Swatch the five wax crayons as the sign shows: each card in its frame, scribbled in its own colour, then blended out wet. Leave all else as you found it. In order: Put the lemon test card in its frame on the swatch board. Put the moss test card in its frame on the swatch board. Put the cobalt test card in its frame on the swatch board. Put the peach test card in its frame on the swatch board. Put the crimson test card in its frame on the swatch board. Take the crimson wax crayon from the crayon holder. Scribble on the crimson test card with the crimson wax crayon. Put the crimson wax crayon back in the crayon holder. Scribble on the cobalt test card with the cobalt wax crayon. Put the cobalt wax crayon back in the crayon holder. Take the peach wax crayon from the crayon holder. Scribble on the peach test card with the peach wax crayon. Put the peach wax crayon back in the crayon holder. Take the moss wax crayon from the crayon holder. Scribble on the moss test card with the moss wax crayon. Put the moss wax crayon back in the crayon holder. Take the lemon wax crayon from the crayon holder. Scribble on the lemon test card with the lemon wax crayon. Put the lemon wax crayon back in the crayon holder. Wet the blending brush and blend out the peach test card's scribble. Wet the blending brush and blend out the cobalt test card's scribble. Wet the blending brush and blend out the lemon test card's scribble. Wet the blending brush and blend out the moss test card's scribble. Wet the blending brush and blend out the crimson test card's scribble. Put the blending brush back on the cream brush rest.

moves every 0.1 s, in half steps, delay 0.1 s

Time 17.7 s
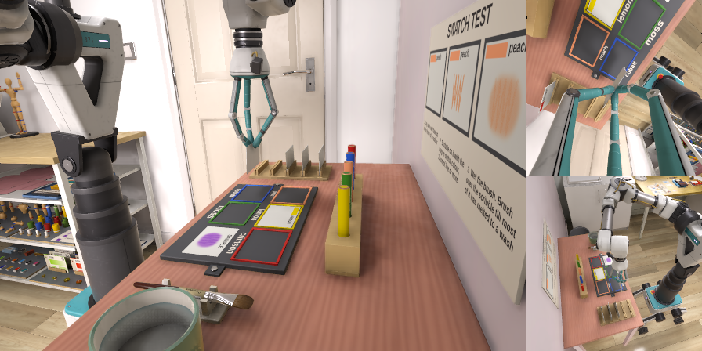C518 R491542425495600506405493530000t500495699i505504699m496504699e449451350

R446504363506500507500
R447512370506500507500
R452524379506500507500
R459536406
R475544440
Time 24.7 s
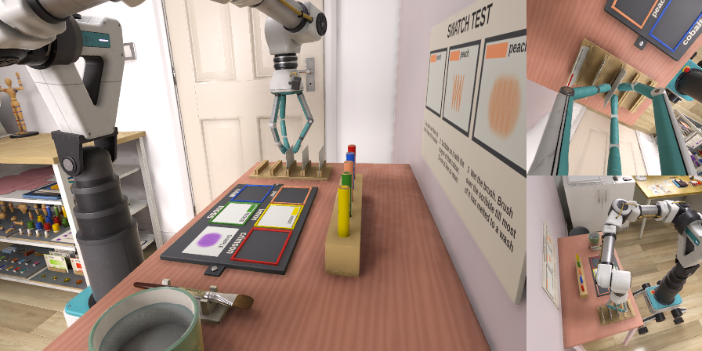C518 R516554456500600500405500531012t500487700i511506700m489507699e468460384

Rt500505500i495497500m504498500
Rt500505500i495497500m504498500
Rt500505500i495497500m504498500
Rt500500499i500500499m504497500
R498500504t500502499i498498499m501499500
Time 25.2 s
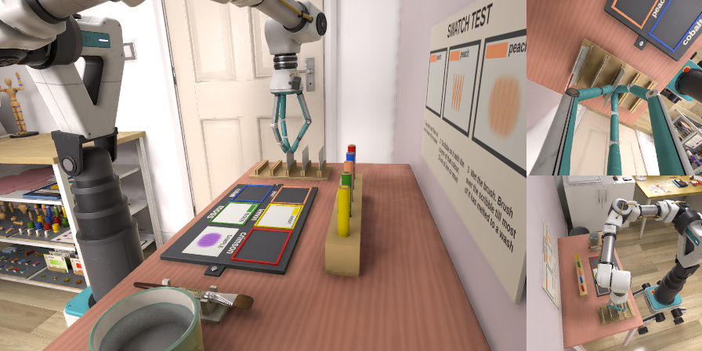C518 R516554456500600500405500531001t500493700i505504701m494504700e468460384

Rt500506498i492495497m505496498
Rt500511497i487492495m510494495
Rt500513495i485491493m514491493
Ri485490493m513492493
R499490502m513492494
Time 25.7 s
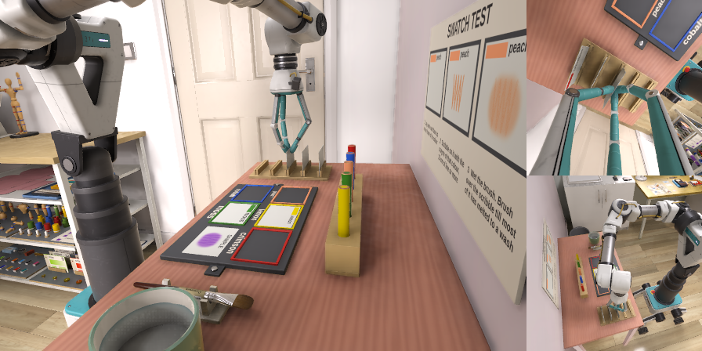C518 R516554456500600500405500531000t500494699i504503700m495503699e468460384

R499474502t500511496i486490493
R495448496
R487424485
R469424462503498503500
R446448431506498505500
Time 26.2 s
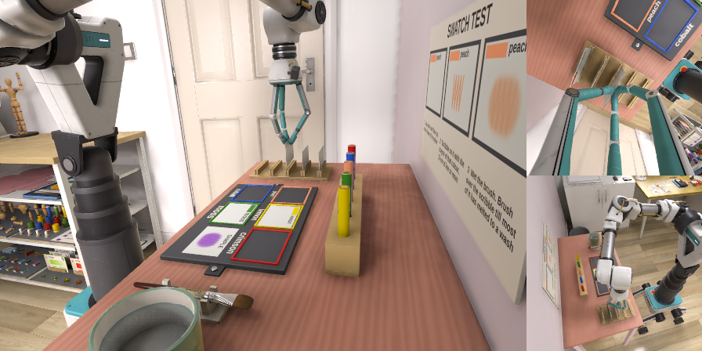C518 R515546455500600500405500531000t500494699i504503700m495503699e467457382

R427478405507498508500
R416498386508500510500
R413504383508500510500e433506368
R411506382510500511500e422510367
R416514386508500510500
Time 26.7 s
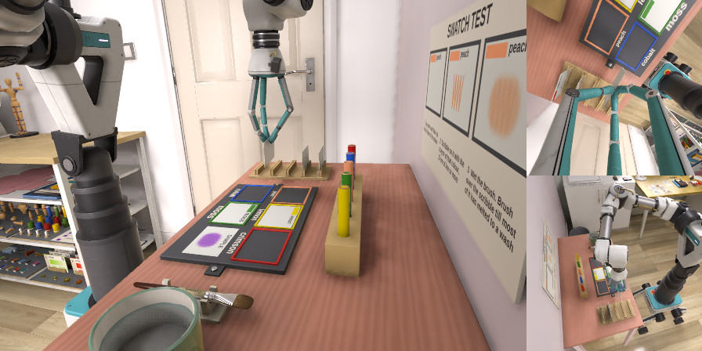C518 R500543436495600506405493530000t500494699i504503700m495503699e458454361

R421526395508500510500
R437538421505500509500
R459546450
R478540477
R490528493
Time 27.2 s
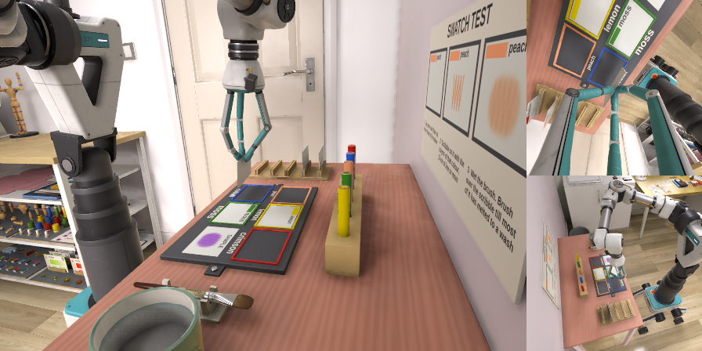C518 R487549419490599511405487530000t500494699i504503700m495503699e444458341

hold
hold
hold
hold
R499504502
R499510502
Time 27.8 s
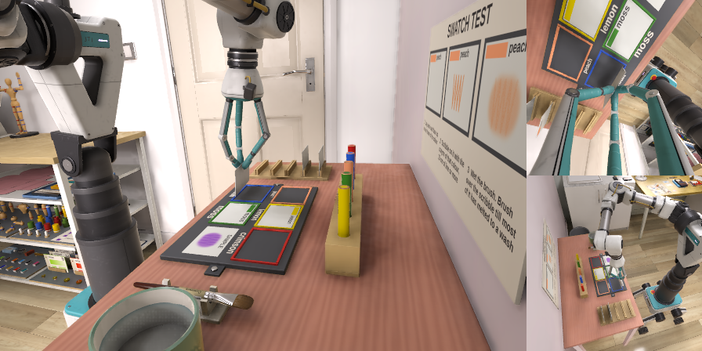C518 R486552418489599510405487530000t500494699i504503700m495503699e443460340

R497512501499500502500
R497510501497500503500
R497506503492500503500
R496504505490500502500
R497502505490500502500
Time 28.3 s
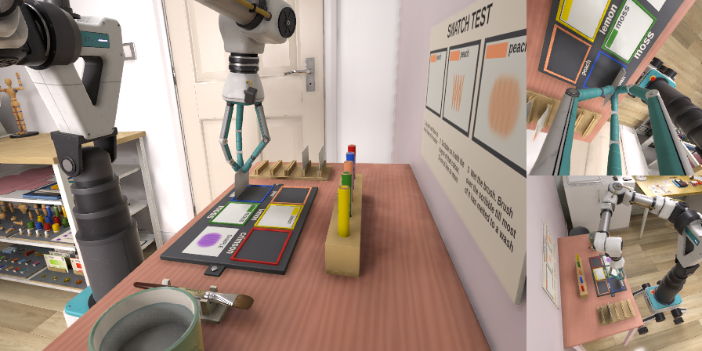C518 R486554418488599508406486530000t500494699i504503700m495503699e444461341

hold
hold
hold
hold
Ri487489493
hold
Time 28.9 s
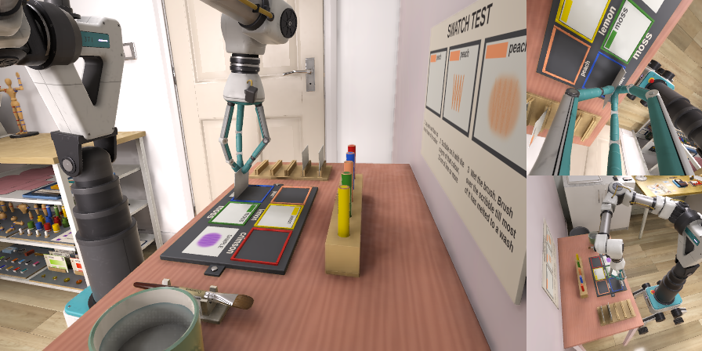C518 R486554418487599505406486531000t500494699i504503700m495503699e446460344

R497500503
hold
hold
hold
R496498505t500508497i490492495m510494496
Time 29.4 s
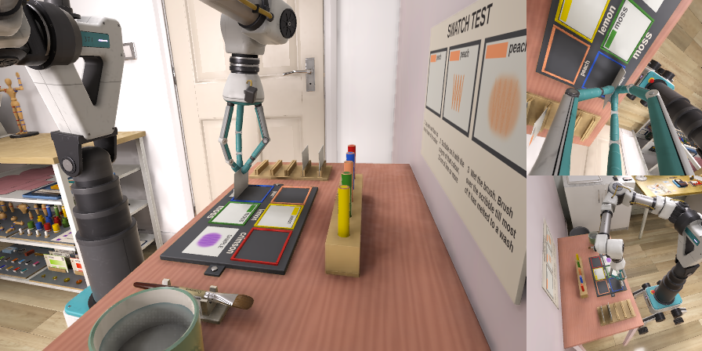C518 R486554419487599505406486530000t500494699i504503699m495503699e446460344

R494498508t500503499i497497499m503498499
R495500506497500501500t500499500i501500500m499500500
R497506505t500499500i501501500m499501500
R501512503498500499500t500499500i501501500m498501500
R503520503t500498500i502501500m498501500
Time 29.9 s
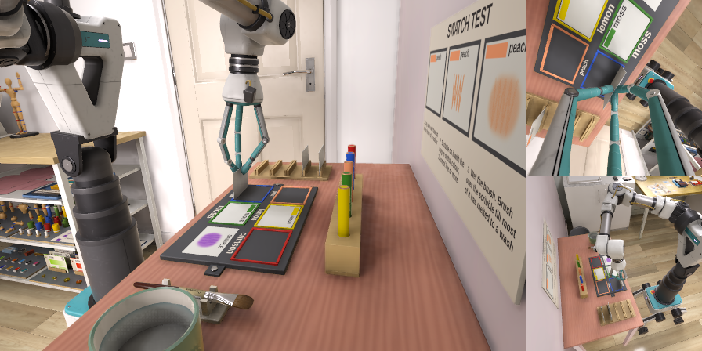C518 R485555419487599504406486531002t500492699i505504700m494505700e447460344

R509524500500500496500t500494500i506503500m495502500
R514530498498500495500t500489500i511505500m491505500
R518532495497500492500t500485500i514507500m487507500
R517534497497500492500t500484500i515508500m485508500
R514532498497500492500t500484500i515508500m485509500
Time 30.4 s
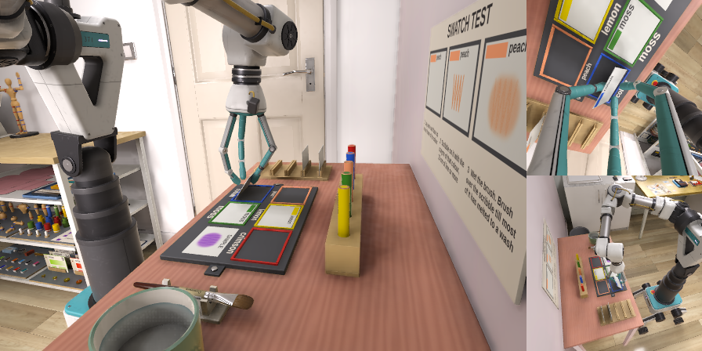C518 R487560418490599503405489531031t500477700i519511700m482511700e448462345

R512528499499500493500t500486500i513507500m487507500
R509520500499500493500
R507510499498500495500m496502500
R507502499498500495500
R509498500
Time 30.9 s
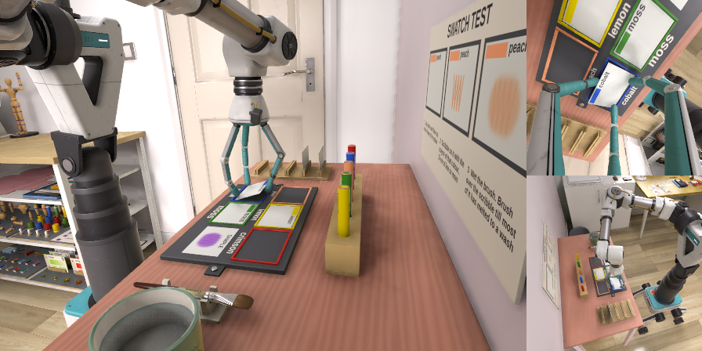C518 R490565418494600502405494531064t500461699i534519700m466519700e449464345

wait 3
R499498502
hold
hold
R504486506t500506500i495497500m505497500
R509470513498500499500t500511500i490494500m510494500e506480511
R522442528497500497500t500512500i489494500m511494500
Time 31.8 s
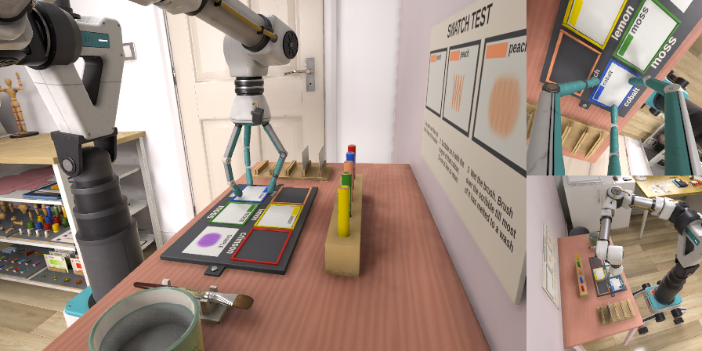C518 R491565417495600502405495531063t500462700i533519700m467519700e449464345

R534422542498500495500t500512500i489494500m511494500
R549410560499500493500t500512500i489494500m511494500
R561412572498500495500t500502499i496498499m503498499
R573428586498500495500t500507498i491495497m509495497
R582448595t500504500i497498500m503498500
